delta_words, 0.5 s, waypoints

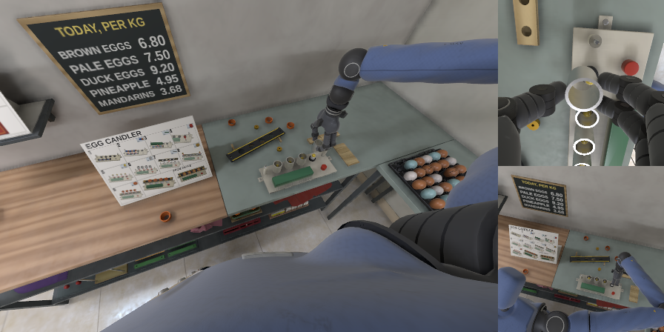R 323 662 573, 1 100 1, 33 1 -94, 33, tips 0 -27 176, 15 28 178, -15 28 178. Base. Head -14 56. Camera 785, 0 83 55, 100 0 0

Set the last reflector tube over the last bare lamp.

R left 3 down 9 near 15 tipnear 1 close 14t500506499i500496499m500495499 B500500501
